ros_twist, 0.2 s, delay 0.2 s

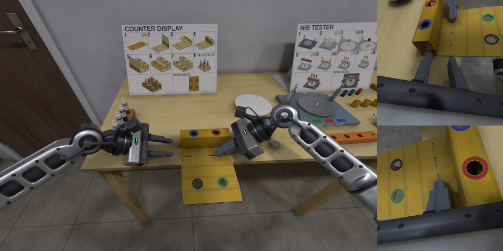R 411 -98 798, -4 71 -70, 100 6 0, 0. L 410 63 826, 28 -80 -53, -92 -6 -40, 30. Base. Head 0 45. Camera 121 0 1206, 71 0 -70, 0 -100 0

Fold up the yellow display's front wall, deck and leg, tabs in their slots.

right_twist: {linear: {x: 0.000, y: 0.000, z: 0.000}, angular: {x: 0.00, y: 0.00, z: 0.00}}
right_gripper: {position: 0.000}
left_twist: {linear: {x: -0.074, y: 0.001, z: -0.013}, angular: {x: 0.00, y: -0.66, z: 0.00}}
left_gripper: {position: 0.030}
cmd_vel: {linear: {x: 0.000, y: 0.000}, angular: {z: 0.00}}
head: {pan: 0.00, tilt: 0.00}
